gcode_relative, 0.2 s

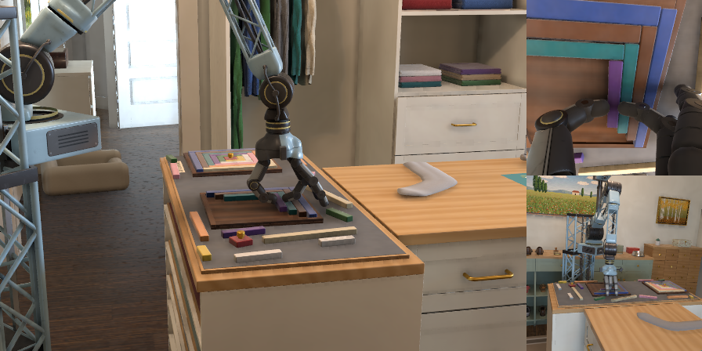R 489 -403 32, 2 -2 -100, 75 -66 3, 12, tips 0 -20 158, 30 106 171, 0 16 160, -30 105 171. Base. Camera -916 -1480 575, 75 60 -26, 63 -78 0

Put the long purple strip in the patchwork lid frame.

G91 G1 X0.3 Y0.0 Z6.8 A0.0 B0.0 C0.0 S13.0
M100 (thumb) 0.0 -3.0 1.0
M100 (middle) 0.0 3.0 1.0
